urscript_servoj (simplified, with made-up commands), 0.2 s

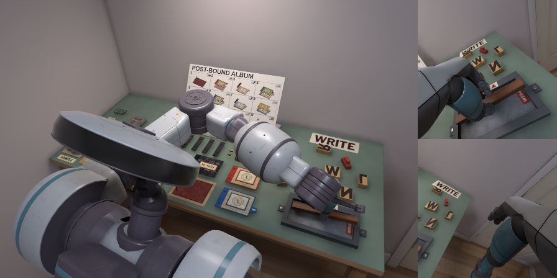R joints 80 87 -7 109 -93 91 -161, 604 -558 301, 0 0 -100, 100 0 0, 119, tips 21 -14 152, 30 130 154, 6 130 155. L joints 130 -5 -92 108 56 -100 116, 566 -315 50, 4 -9 -100, -100 -9 -3, 15, tips 21 -40 153, 30 -75 154, 6 -75 155. Torso joints 273. Camera -74 -317 817, 65 42 -64, 50 -86 -6
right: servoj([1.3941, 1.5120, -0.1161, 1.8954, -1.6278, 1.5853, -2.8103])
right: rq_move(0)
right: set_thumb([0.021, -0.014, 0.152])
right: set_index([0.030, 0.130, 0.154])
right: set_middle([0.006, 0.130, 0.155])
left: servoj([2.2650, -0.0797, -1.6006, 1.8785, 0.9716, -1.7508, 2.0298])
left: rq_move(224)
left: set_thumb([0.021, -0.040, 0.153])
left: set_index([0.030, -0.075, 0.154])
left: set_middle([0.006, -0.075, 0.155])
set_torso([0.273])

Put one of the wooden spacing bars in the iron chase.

left: servoj([2.2591, -0.0765, -1.6120, 1.8854, 0.9585, -1.7468, 2.0295])
left: rq_move(254)
left: set_thumb([0.023, -0.059, 0.148])
left: set_index([0.029, -0.064, 0.151])
left: set_middle([0.006, -0.069, 0.153])
